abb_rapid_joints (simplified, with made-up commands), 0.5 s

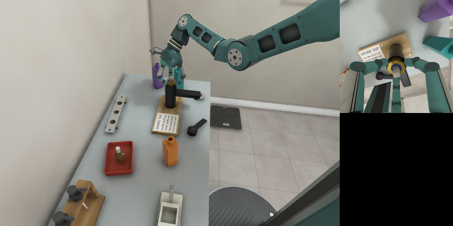R joints 8 38 58 40 -91 98, 593 -4 169, 0 0 -100, -23 -97 0, 44, tips 0 -31 150, 26 15 151, -26 15 151. Torso joints 820. Base. Camera 90 520 713, 48 -50 -72, -71 -71 1
MoveAbsJ [8.3,37.8,58.4,39.7,-91.4,98.0], v10, fine, tool0;
g_MoveTo 43.6;
Set_thumb [0.0,-30.7,150.5];
Set_index [25.8,14.9,151.3];
Set_middle [-25.8,14.9,151.2];
Set_torso [820.1];
Set_base [0.0,0.0,0.0];

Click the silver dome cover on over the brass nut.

MoveAbsJ [8.3,37.9,65.2,40.0,-96.6,102.4], v80, fine, tool0;
g_MoveTo 66.8;
Set_thumb [0.0,-42.0,152.5];
Set_index [36.0,20.8,152.6];
Set_middle [-36.0,20.7,152.4];
